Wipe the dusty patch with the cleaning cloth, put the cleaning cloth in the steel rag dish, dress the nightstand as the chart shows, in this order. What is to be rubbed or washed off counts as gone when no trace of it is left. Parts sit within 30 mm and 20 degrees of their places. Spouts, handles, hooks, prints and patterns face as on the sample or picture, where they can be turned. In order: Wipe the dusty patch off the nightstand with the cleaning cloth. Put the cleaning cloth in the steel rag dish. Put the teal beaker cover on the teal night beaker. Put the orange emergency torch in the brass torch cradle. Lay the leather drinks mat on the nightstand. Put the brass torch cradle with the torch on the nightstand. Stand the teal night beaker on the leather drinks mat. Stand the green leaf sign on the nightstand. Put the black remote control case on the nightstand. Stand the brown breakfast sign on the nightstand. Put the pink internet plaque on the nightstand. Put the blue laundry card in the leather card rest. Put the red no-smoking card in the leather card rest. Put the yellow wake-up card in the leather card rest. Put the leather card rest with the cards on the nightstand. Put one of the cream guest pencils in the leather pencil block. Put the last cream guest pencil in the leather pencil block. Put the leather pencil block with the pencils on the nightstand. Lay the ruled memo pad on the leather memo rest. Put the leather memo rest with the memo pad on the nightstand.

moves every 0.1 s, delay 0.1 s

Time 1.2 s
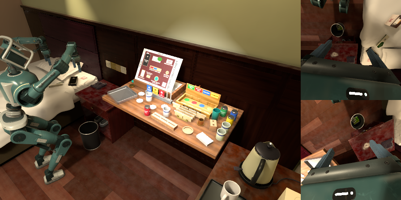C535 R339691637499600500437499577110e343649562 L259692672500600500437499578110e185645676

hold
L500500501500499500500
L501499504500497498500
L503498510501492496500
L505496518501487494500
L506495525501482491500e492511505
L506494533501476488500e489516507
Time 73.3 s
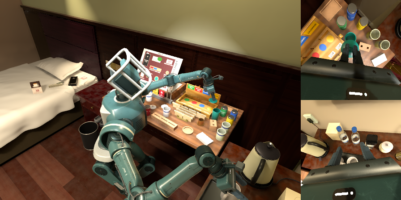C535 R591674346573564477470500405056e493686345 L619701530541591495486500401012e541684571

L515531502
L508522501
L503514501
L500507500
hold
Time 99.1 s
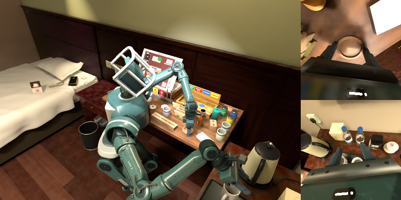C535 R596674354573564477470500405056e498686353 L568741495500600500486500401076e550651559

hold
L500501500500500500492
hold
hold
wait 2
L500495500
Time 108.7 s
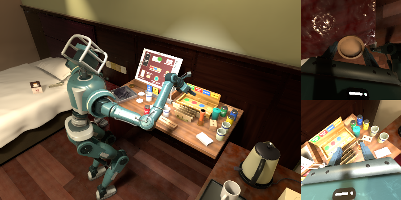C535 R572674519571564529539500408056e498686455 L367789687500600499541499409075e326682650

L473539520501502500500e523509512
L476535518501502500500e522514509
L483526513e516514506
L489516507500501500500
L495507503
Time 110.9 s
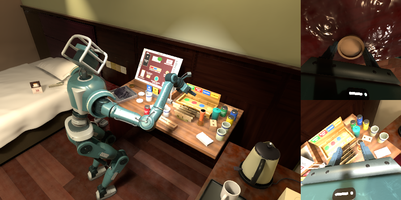C535 R572675519571564530539500408056e498686455 L356816695500600500538500408075e344698656

hold
hold
R500501500 L502504495
R502504500 L502498496
R505510499 L502490496
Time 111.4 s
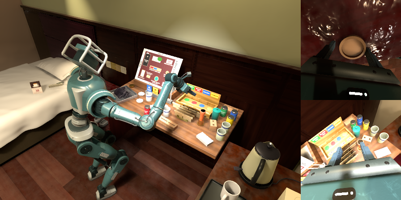C535 R572675519571564529539500408056e498686455 L356816696500600500539500408093e344698656

R510521496 L500476500
R514530494 L499467500
R517538492 L499470500
R519543492 L500480500
R520546492 L500490500
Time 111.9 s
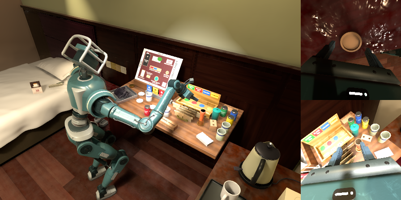C535 R579689516571564529538500408056e496692451 L356803695500600500538500408093e335688655

R520545492
R519541493
R516535494
R511524496
R506515497
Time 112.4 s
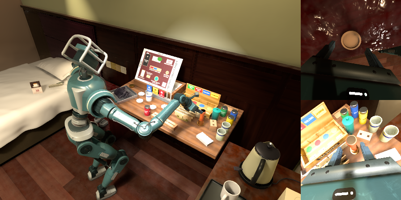C535 R588710513571564529538500408056e494697451 L356802695500600500538500408093e335687655

R503507499
hold
hold
hold
hold
R501504501
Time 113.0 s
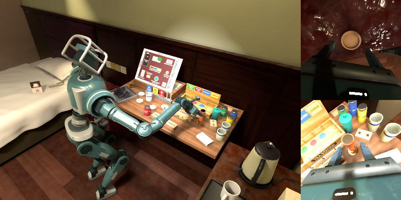C535 R589713512571564529538500408056e494698451 L356802695500600500538500408093e335687655

R502510503
R505520505
R507527506
R509530506
R509529505
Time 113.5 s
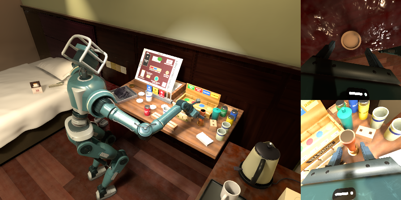C535 R592724515571564529538500408056e494702454 L356802695500600500538500408093e335687655

R509527504
R508524504
R507518503
R505513502
R502507501
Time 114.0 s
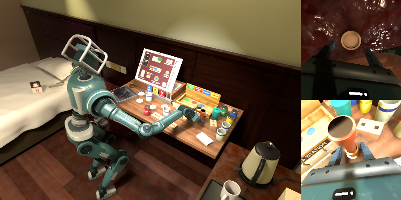C535 R596735516571564529538500408056e495706459 L356802695500600500538500408093e335687655

hold
hold
R500499500500500500460
R500500500500500500460
R500500500500500500460
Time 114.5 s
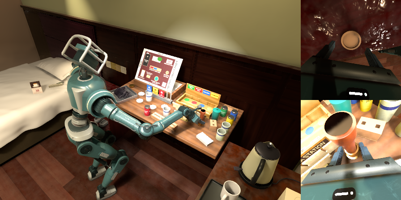C535 R596735516571564529538500407038e495706459 L356802695500600500538500408093e335687655

R500500500500500500460
hold
hold
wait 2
R500494501 L504495498500500500479
R500487501 L509488496501500499500
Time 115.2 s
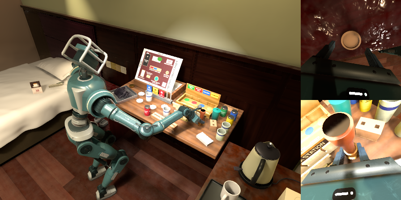C535 R596735517570565529538500408038e495706459 L357800695501600500538500408088e334687655

R499474501 L518478493502499496500
R498466503 L524469489503499494500
R493466511501499500500 L530462486503499494500
R488470521500498500500 L533458484503498493500
R482474531500497499500 L535457484503498493500
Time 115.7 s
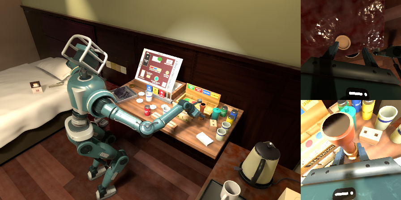C535 R593719523570565530540500408038e497701460 L372782688511599506541501409072e323680648

R478475539500497499500 L534457484504498493500
R475475542500497500500 L534458485504498493500e484496488
R475475543500496500500 L534457485503498492500e486500490
R475475543501496500500 L535457485503499492500
R475475543501496500500 L535457484503499493500
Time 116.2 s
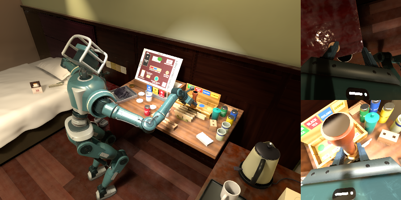C535 R581708543568565535545500411038e500700469 L388761681523597513543502410072e315678642

R475475542500497500500 L534457483503498493500
R475475543500497499500 L534457484503498492500
R475475543500496499500 L534457484504499492500
R475475543500496500500 L535456484504499493500
R477477539501497500500 L535456485503498493500
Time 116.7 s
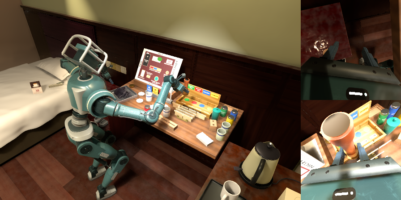C535 R568695566566565539551500414038e504695484 L406737672534592520546502411072e315678643

R480479534501497500500 L534457485503498493500
R486485525 L534456484503499492500
R491490515500498500500 L534456483504499492500
R496496507 L534456484504498493500
L535456484504498493500
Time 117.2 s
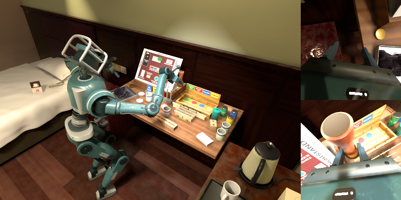C535 R561689577564565541554500416038e504692493 L424714664545585528550502413072e325678650

R499499500 L535456484503499493500
L534456484503499493500e535490515
L534455484504498492500
L534455484504498492500
L532459485503499493500
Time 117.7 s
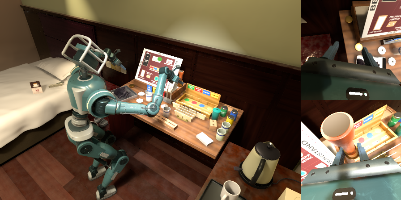C535 R561689577564565541554500416038e504692493 L443691655555576534552501415072e345673659

L528464487503499494500
L520473491503499495500
L512483494
L505492497
hold
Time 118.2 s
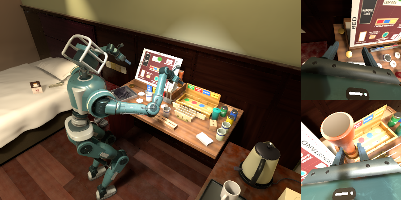C535 R561689577564565541554500416038e504692493 L452678651559571538553500415072e357668661

hold
hold
B499498498
B498494492
B496488484
B494481475
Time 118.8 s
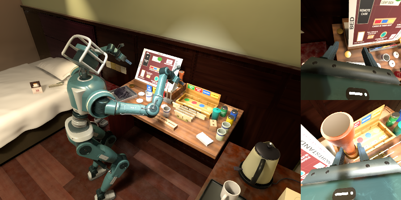C535 R563689571565565540552500415038e504692488 L455678647560571536551500414072e361668659

B491475467
B489471461
B488468457
B487466454
B486465453
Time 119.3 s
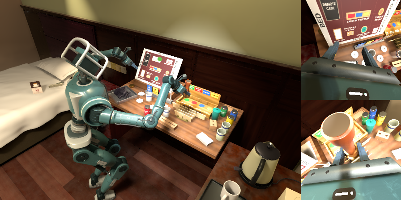C535 R570689529570565530539500408038e500692456 L474678620565571527539500408072e382668645

B486466454
B488467456
B489470459
B491474465
B492480472
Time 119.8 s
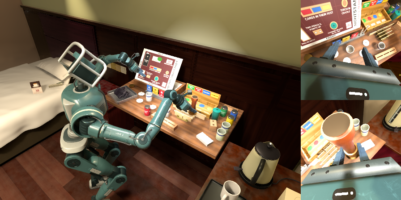C535 R571689483574565519525500403038e490692421 L490678587568571517524500403072e403668627

B495486480
B497492489
B502497493
B512501485
B526504469
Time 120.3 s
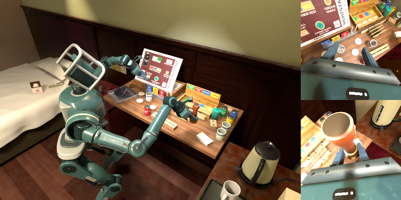C535 R571688468575564514518500402038e487692412 L498678577570571512517500402072e412668622

L503501500500500500500 B539504452
B548504440
R501500499 B553504433
B554504432
B550503437
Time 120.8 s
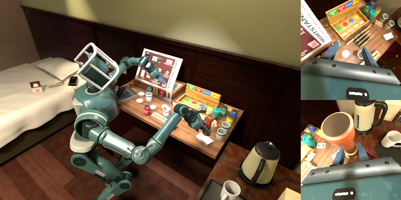C535 R587689437576565499498500400038e493692399 L537678559571571498497500400072e464668620

B542503447
L498499500 B529503462
B515502480
hold
hold
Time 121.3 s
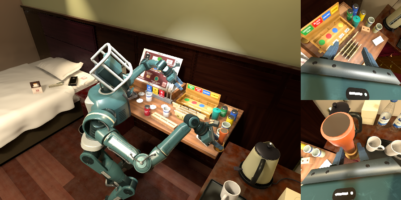C535 R593689417576565490486500401038e494692391 L558678545570571490485500401072e492668614

hold
hold
hold
hold
L500500500
L505503499
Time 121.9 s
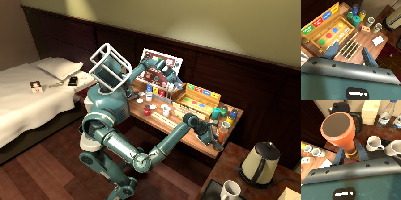C535 R592689418576565490486500401038e494692391 L557678545570571490485500401072e491668614

L512506497
L522512494
L532517491
L540520489
L545522488
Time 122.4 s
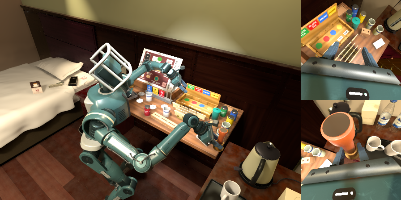C535 R592689418576565490486500401038e494692391 L573686541570571490485500401072e499670609

L547524488
L547524488e522506479
L546523488e523504475
L546523487e522505474
L547523487500499499500
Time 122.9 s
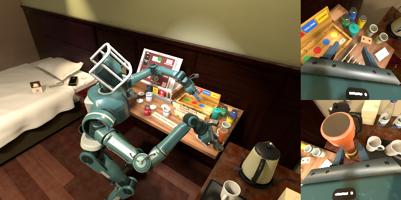C535 R592689418576565490486500401038e494692391 L598699534569571490486500401072e511673597

L546523488
L542521489
L537518490
L527512493
L517508496
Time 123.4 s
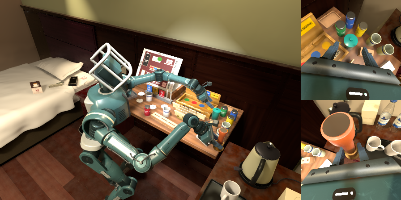C535 R592689418576565490486500401038e494692391 L617708529570571491486500401072e520677582

L508503498
hold
hold
hold
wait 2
L501503500
